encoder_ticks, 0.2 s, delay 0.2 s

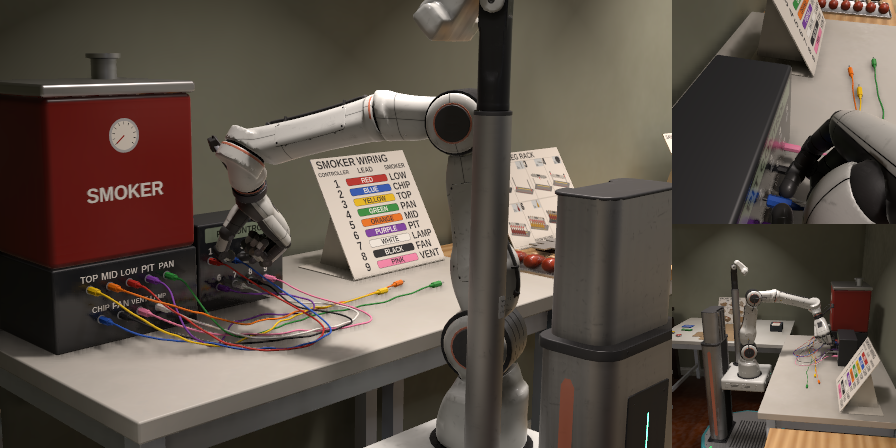R joints -20 1 104 -56 77 117, 628 79 98, 51 21 -84, -5 -96 -27, 0, tips 24 51 155, 26 80 157, 10 64 89, -14 60 80, -32 59 73. Torso joints 350. Base. Camera -844 1197 522, 71 -68 -18, -69 -72 0
1818,2063,3230,1406,2924,3381,0,24,51,155,26,80,157,10,64,89,-14,60,80,-32,59,73,350,0,0,2048

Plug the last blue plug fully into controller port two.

1809,2045,3254,1404,2923,3394,3,24,50,155,25,82,157,10,64,90,-14,61,80,-31,59,73,350,0,0,2048
